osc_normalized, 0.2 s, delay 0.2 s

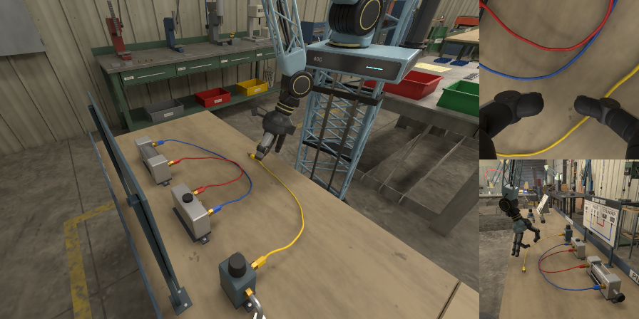R 526 -49 959, 39 -15 -91, -89 -30 -33, 33, tips 0 -29 158, 30 124 157, 0 27 160, -30 125 157. Base. Camera 1070 328 1439, -60 -53 -60, -66 75 -1

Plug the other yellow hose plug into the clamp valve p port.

[-0.116, -0.108, -0.043, -0.084, 0.138, -0.166, 0.56, 0.000, 0.000, 0.000, 0.000, 0.000, 0.000, 0.000, 0.000, 0.000, 0.000, 0.000, 0.000, 0.000, 0.000, 0.000]
